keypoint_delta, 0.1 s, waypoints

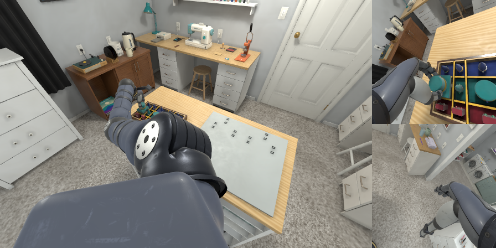R 459 248 -109, 0 100 0, 98 0 19, 96, tips 15 -12 123, 21 106 124, 4 106 125, -13 107 122, -28 104 102. L -284 593 743, 1 100 -2, 7 -2 -100, 35, tips 15 -21 124, 23 -72 125, 6 -71 125, -10 -43 56, -22 -42 51. Base. Head 79 46. Camera 1541, 0 72 69, 100 0 0

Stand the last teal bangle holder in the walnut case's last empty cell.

R500499500 L501504500497500515499499486t501489498i499505499m500506498r500501500l501500501 B500500500 E496502
